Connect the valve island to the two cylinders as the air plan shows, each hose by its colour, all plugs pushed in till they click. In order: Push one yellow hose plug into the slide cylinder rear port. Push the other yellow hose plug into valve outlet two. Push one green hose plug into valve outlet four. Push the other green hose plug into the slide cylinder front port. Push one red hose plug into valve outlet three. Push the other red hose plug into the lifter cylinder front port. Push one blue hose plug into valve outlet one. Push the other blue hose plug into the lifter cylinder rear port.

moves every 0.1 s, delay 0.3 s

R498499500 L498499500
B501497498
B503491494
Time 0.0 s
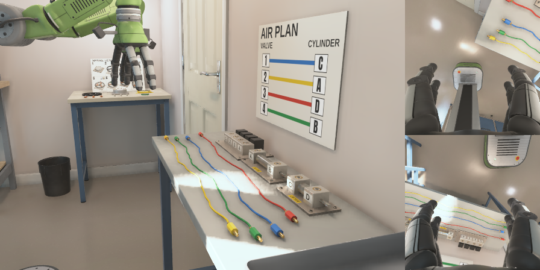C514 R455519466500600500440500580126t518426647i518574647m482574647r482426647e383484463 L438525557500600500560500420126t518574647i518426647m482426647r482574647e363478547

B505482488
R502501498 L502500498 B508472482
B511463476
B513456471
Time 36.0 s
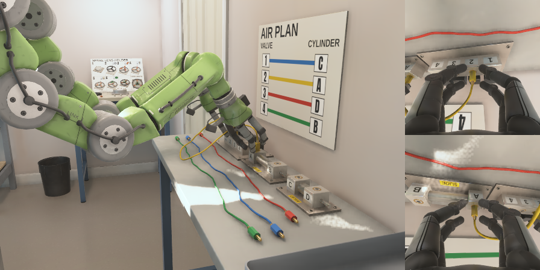C514 R535564478550583525454501589021t518482646i518519646m482521646r482475645e449542418 L522564522553585506489500599020t518518647i518482646m482477646r482523646e425548497

R473487462496497501500 L457485504505505506500
R474486449489494505500 L452485509509510513500
R479487442481489509500 L456486513514515521500
R486488440475485512500 L465488515517518525500
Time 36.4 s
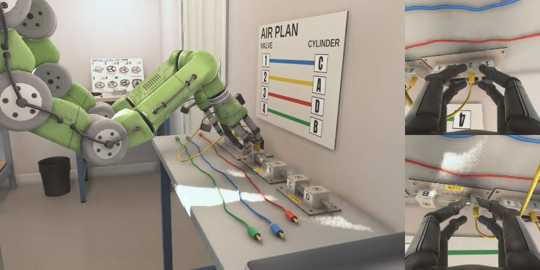C514 R531562474550583525453502588021t518482646i518519646m482519647r482481647e445544414 L516562522552585506490499600020t518518647i518482646m482482647r482519647e421549497

R491489438471482513500 L472490515518520526500
R494490440469481514500 L476492514518520527500
R495492441468481514500 L477493514519520527500
R497494444468481514500 L480495513519520527500
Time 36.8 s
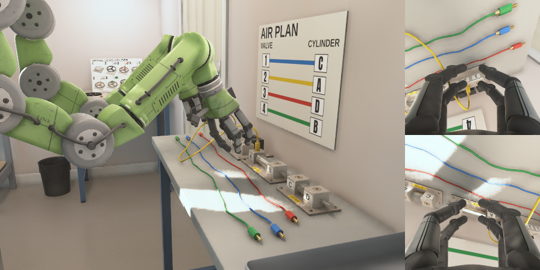C514 R521557450539591511440517578021t518482646i518519646m482518646r482482647e442540408 L497556528532594515512481597020t518518647i518482646m482482647r482518647e419544497

R499496446468481514500 L482498513519520527500
R501498449468481514500 L485500513519520526500
R502501451468481514500 L486502512519520526500
R503504453468481514500 L488504510519520526500
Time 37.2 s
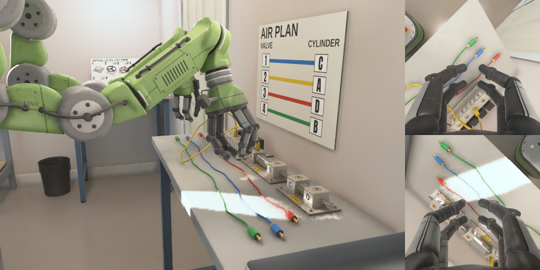C514 R519554425523595478417531547021t518482646i518519646m482518646r482482647e443526405 L487553534503594535549469581020t518518647i518482646m482482647r482518647e420531494

R503506455468481514500 L488507509519520526500
R503509460470481513500e494516497 L490510508518519525500e487497491
R503514466472482512500e492521496 L492514507517518523500e486499492
R502517474476485509500e491518496 L494517505513515518500e488507494
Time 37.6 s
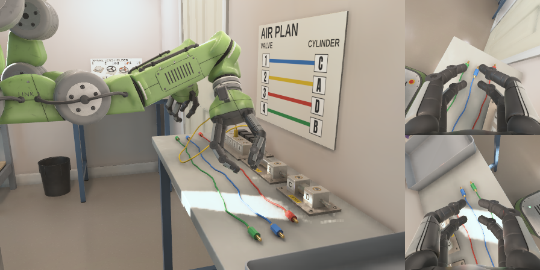C514 R520554403516581443404525508021t518482646i518519646m482518646r482482647e443520404 L480554540483578560580475554020t518518647i518482646m482482647r482518647e418529490

R501519482483489507500 L495519504509510512500
R501515491491494504500 L497515502505505506500
R500510496496498501500 L499509501502502502500
R499504499 L499504500
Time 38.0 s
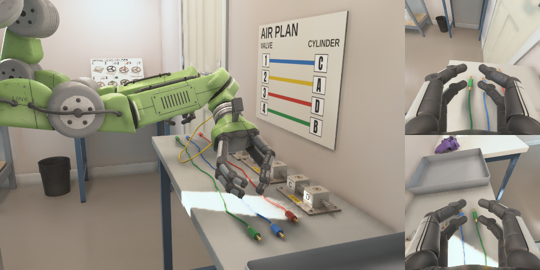C514 R522559388521557420403505478021t518482646i518519646m482518646r482482647e440526403 L477559544479555581596496528020t518518647i518482646m482482647r482518647e413530487

R499501500
hold
hold
hold
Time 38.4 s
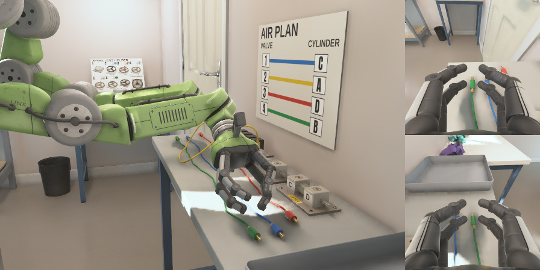C514 R523563385524550417404500473021t518482646i518519646m482518646r482482647e439529402 L477563545480550584597500523020t518518647i518482646m482482647r482518647e412533486

R498506500500497500500 L500506500
R497513501500495500500 L500513500501499500500
R497518501500495500500 L500517500
R497519501500496500500 L500518500500499500500
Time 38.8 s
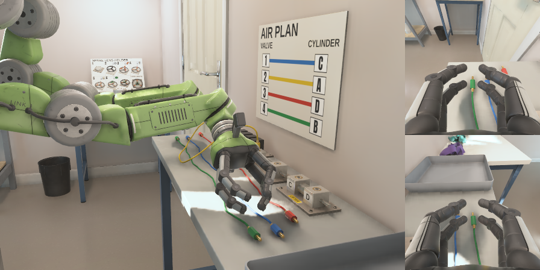C514 R523563385524550417404500472021t518482646i518519646m482518646r482482647e439529402 L477563545480550584597500523020t518518647i518482646m482482647r482518647e412533486

R498517500 L500517500
R498514500500499500500 L500513500
R499508500 L499508500
R499504500 L499504500
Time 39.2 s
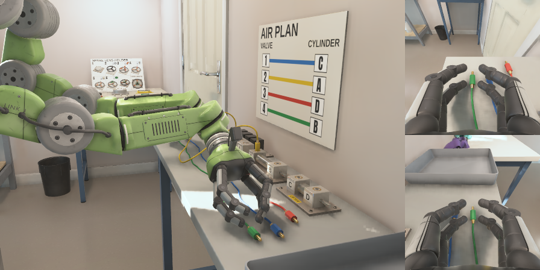C514 R522571386529550419406500466021t518482646i518519646m482518646r482482647e436532401 L477571545479549584597500525020t518518647i518482646m482482647r482518647e413535486

R499503500
hold
hold
Rt500504500i500496500m500495500r500505500 Lt500495500i500505500m500505500r500495500
